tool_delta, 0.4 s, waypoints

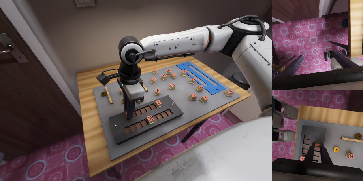R -32 396 244, -7 99 -12, -42 8 91, 23. L -418 321 34, 0 100 0, 90 0 43, 128. Base. Head -25 47. Camera 461, 0 73 68, 100 0 0

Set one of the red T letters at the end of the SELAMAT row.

R501501506493490500477 L500500500 E501500
